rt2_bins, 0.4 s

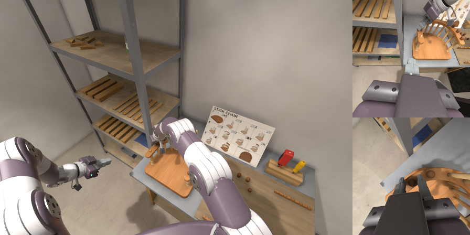R 653 -32 985, 41 11 -90, 25 -97 0, 34. L 511 225 1074, 50 -65 -57, -81 -59 -3, 0. Base. Camera 25 -16 1777, 71 -16 -69, -22 -98 0

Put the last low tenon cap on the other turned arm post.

0 101 106 161 128 127 121 162 128 128 128 128 128 128 254 128 128 128
